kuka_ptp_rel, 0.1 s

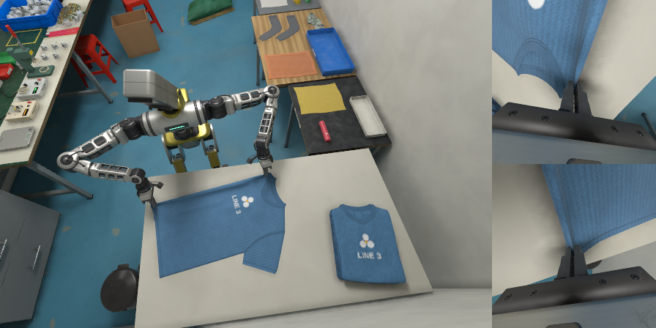R joints 104 67 -124 138 -125 67 -10, 365 -236 820, 38 -1 -92, 92 0 38, 4. L joints 108 98 -122 127 -114 61 -54, 363 391 820, 39 0 -92, -92 0 -39, 4. Torso joints 329. Base. Camera 894 181 1981, -47 9 -88, 27 96 -4

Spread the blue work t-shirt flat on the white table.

R: PTP_REL {A1 -0.91, A2 0.74, A3 -0.51, A4 1.25, A5 -1.84, A6 0.28, A7 0.91}
R: GRIP(0.0)
L: PTP_REL {A1 -0.77, A2 1.77, A3 -0.10, A4 1.22, A5 -1.05, A6 -0.27, A7 -0.29}
L: GRIP(6.3)
